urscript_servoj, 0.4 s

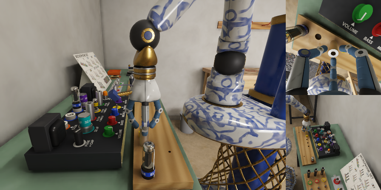R joints -60 27 -37 116 23 45 99, 410 196 90, -1 0 -100, -1 -100 0, 37, tips 0 -26 146, 23 13 146, -23 13 146. Torso joints 554. Base. Camera 435 577 318, -5 -95 -32, -100 5 1
servoj([-1.0510, 0.4735, -0.6522, 2.0301, 0.4098, 0.7780, 1.7313])
rq_move(189)
set_thumb([0.000, -0.026, 0.146])
set_index([0.023, 0.013, 0.146])
set_middle([-0.023, 0.013, 0.146])
set_torso([0.554])
set_base([0.000, 0.000, 0.0000])

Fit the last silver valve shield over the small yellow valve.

servoj([-1.0475, 0.4766, -0.6488, 2.0316, 0.4144, 0.7726, 1.7270])
rq_move(197)
set_thumb([0.000, -0.023, 0.146])
set_index([0.020, 0.012, 0.146])
set_middle([-0.021, 0.012, 0.146])
set_base([0.000, 0.000, -0.0003])
